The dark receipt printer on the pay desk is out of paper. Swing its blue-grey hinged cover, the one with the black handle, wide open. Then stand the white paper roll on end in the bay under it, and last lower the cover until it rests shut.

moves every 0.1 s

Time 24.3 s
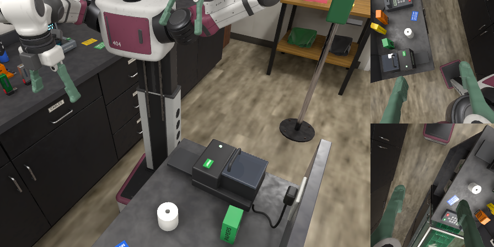C541 R420605394500600500593500464100e405570449 L497584446476590465412495548100e563563467

hold
R500497500e500497500 L500497500e500497500
R500490500e500490500 L500490500e500490500
R500482500e500481501 L500482501e500482501
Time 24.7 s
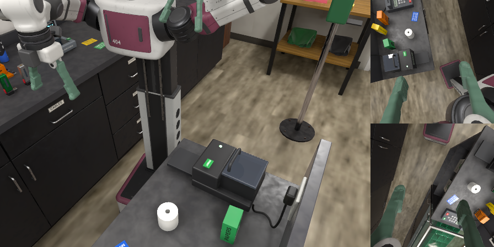C541 R420602394500600500593500464100e405567449 L497581446476590465412495547100e563561467

R500477501e502473502 L499477501e500477504
R500475501e503471503 L499475501e499475506
R500476500e501475501 L500477501e500477503
R500481500e498486497 L500482500e501482493
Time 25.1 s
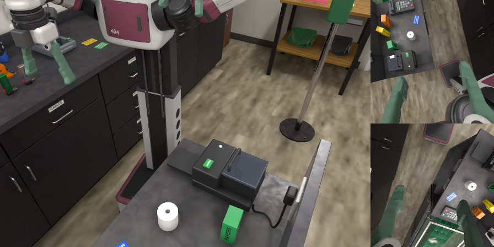C541 R420591394500600499593500464100e405556450 L497571446476590465412495547100e563551469

R500491499e497496497 L500491499e501491492
Re499500499 Le500497497
L500500499
hold
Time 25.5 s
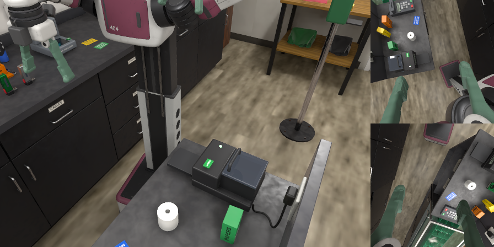C541 R420591393500600500593500464100e405554449 L497570445476591465412495548100e563548466

hold
hold
L500500499
L500503494499500499500
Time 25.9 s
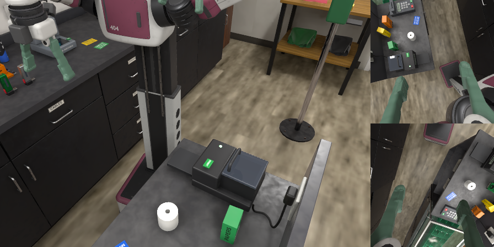C541 R420590394500600500593500464100e405554449 L497570445476590465412495548100e563549466

L501508486499501497500
L503514477498501494500
L505520470497501492500
L507527466496503491500
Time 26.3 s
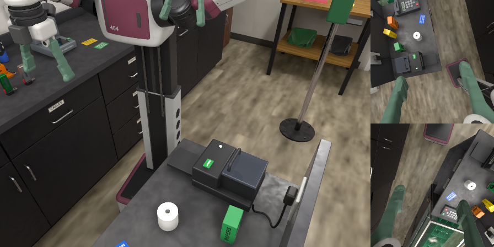C541 R420590394500600500593500464100e405554449 L499577435484591462413505549100e562549463

L509533462496504489500
L512539458495505488500
L515545459495506486500e501524477
R500500500 L517550462495507486500e502524484
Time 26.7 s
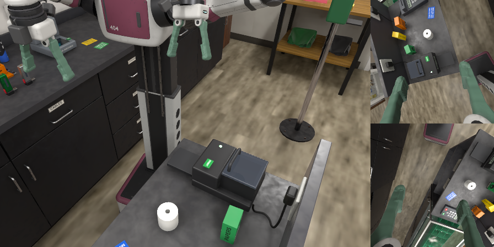C541 R420590394500600500593500464100e405554449 L504596417498590458421524556100e562558452

L519553467495508485500
L520554473495509485500
L521554479495509486500
L521553485495509486500
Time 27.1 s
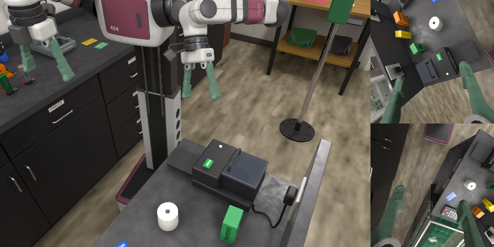C541 R420590394500600500593500464100e405554449 L513620405511586451436544563100e564572448

L521549492496509487500
L520544497497508488500
L519538501497507489500
L516531504498506490500
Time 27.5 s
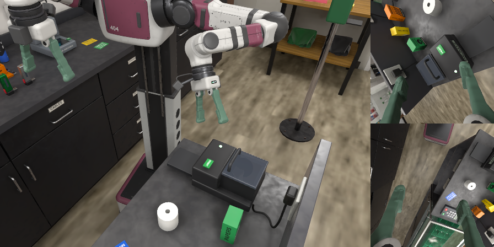C541 R420590394500600500593500464100e405554449 L522639404519581445453557567100e567585452

L513525505498505492500
L511519505499503494500
L507512504500502496500
L503505502500501498500
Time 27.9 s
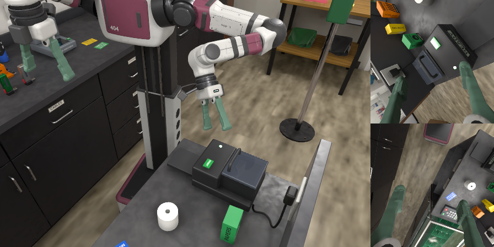C541 R420590394500600500593500464100e405554449 L526646405523579443461561569100e569592456

L501502501
hold
L500499500500500500500
L500499500
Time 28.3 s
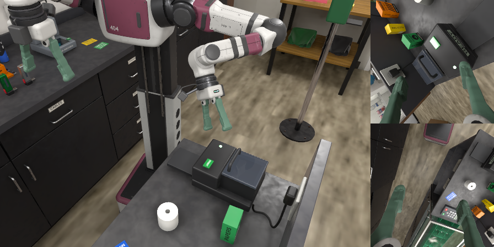C541 R420590394500600500593500464100e405554449 L526646405523579443461561569100e569592457

L500500500500501500460
L501502499502502499460
L502504498504504498460
L503507496506508497500
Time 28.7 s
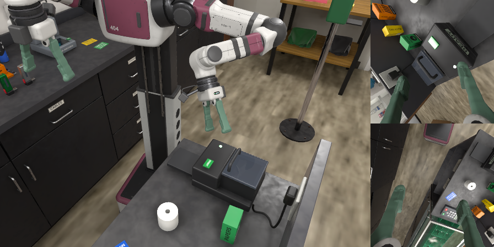C541 R420590394500600500593500464100e405554449 L527647405522581445466559573090e569591457

L505510495508510496460
L505510495509511495460
L504510495510511495500
L504510495510511495500
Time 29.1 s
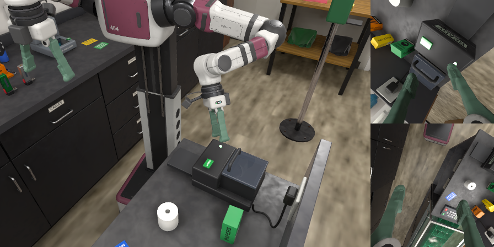C541 R420590394500600500593500464100e405554449 L529652402520586454483550585054e569593457

L505510495509511495500
L505510494509511495500
L505510494509511495500
L505510495509511495500
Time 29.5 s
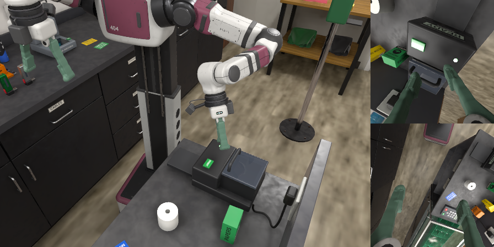C541 R420590394500600500593500464100e405554449 L531657400520591463502537593045e567599457

L505511495508510495500
L506511495506508495500
L506511495504505495500
L506511495502503495500
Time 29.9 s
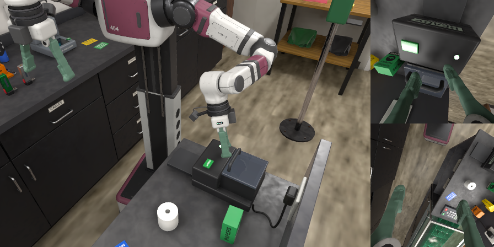C541 R420590394500600500593500464100e405554449 L534662397523592469514529595045e565607456

L505510496501502496500
L504508496
L503506497500500499503
L502503499498499500500
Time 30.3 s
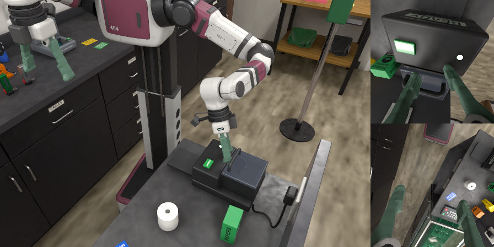C541 R420590394500600500593500464100e405554449 L536665396525592469516528595045e563611456

L501501499496498501507
L502501499495498501500
L502501498494497502511
L502500498493496502500
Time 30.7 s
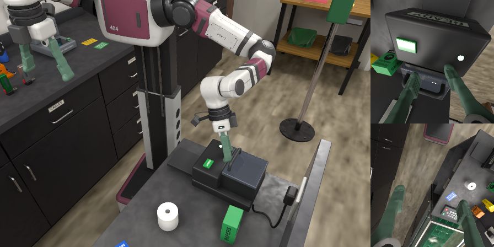C541 R419590394500600500593500464100e405554449 L536664395524590464513534593053e564610457

L502500498493496501500
L502502501495496501500
R501500499 L502502501495497501500
Re499504499 L502502500
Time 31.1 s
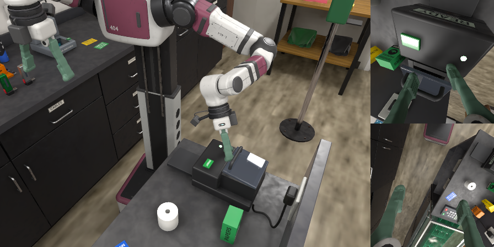C541 R420590394500600500593500464100e405553449 L536663395525588459510540591055e565608459

hold
hold
hold
L502501500499497501500
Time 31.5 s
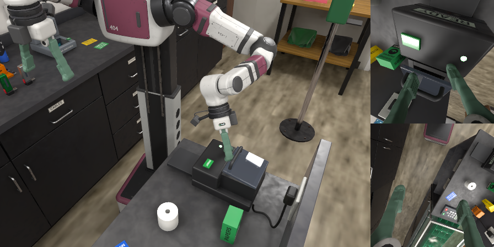C541 R419590394500600500593500464100e405555449 L536663395525588459509541591056e566608459

L501498500498494503500
L500494500497491504500
L500490499496488505500
L500489499495487506500
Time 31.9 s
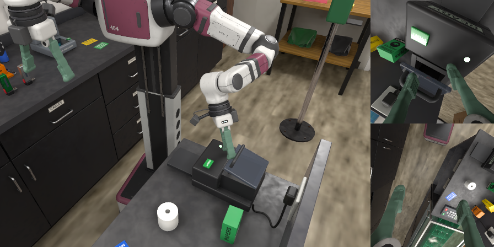C541 R420590394500600500593500464100e405554449 L536660395525587458492545589056e566606458

L501489498495487506500
L501490497495487507500
L502491496495487507500
L503493495495488506500
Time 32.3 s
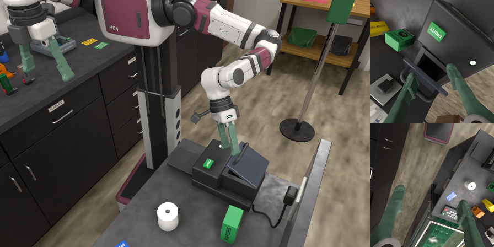C541 R420590394500600500593500464100e405554449 L536656394525587456471550582056e567601457

L504494494495488507500
L504494494495488507500
L505495494495488507500
L506497493495488507500
